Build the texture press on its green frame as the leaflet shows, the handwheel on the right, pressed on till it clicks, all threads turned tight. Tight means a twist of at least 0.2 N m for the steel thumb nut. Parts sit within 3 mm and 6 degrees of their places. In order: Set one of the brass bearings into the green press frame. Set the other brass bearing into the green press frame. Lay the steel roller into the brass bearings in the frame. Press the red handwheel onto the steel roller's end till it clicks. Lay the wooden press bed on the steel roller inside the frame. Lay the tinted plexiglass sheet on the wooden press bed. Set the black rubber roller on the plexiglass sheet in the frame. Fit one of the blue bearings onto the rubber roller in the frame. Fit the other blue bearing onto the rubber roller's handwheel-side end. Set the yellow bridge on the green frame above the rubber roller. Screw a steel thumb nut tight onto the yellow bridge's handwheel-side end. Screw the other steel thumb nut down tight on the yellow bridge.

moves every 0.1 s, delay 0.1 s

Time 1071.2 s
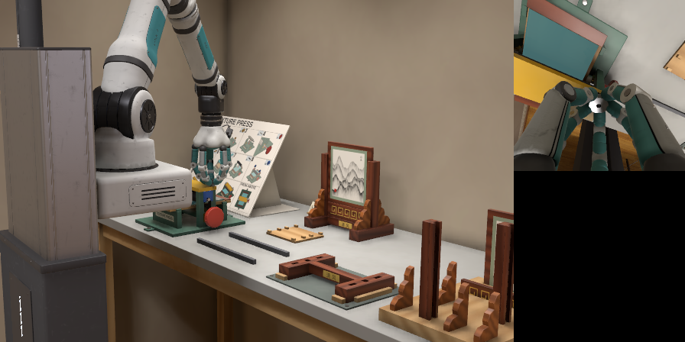C510 R471590731500600500508500400019t500482646i517495646m510513646r490515646l483496646e448461656

R499498498500510500500
hold
Ri477507485
Rt500509495i483505490m490491493r509488492l515502492
Rt500503499i495502498m497497498r503496498l505501498
R499498498500498500500t500499500i500501500m500501500r500501500l499500500
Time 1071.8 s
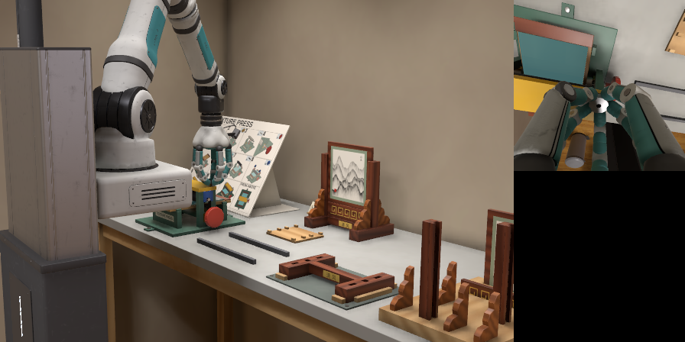C510 R471590731500600500491500400019t500482646i517494647m510513646r490515646l482496646e448461656

R499499498500497500500i501501500
R499499498500492500500t500500499m500501499r500500499
R500499499500474500500t500499499i500500499r500500499l500500499
R500499499500457500500t500497500i502499499m502503500r498503500l497499500
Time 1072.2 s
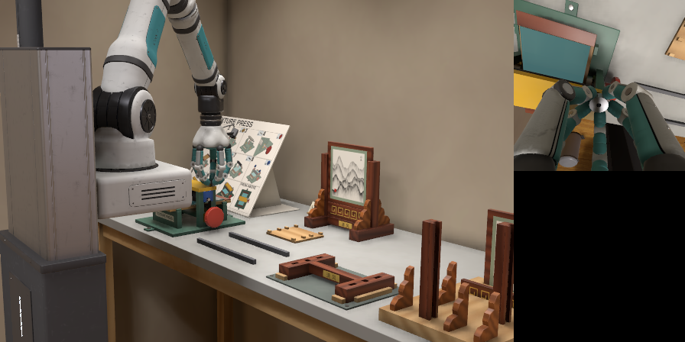C510 R471590731500600500510500400023t500480646i519494647m511515646r489516646l481495647e448461656

R500499499500449500500t500497500i503499499l496499500
R499499498500448500500i502499500m502502500l497499500
R500499498500448500500i503499500m501502500r499501500
R500499499500448500500l499499500
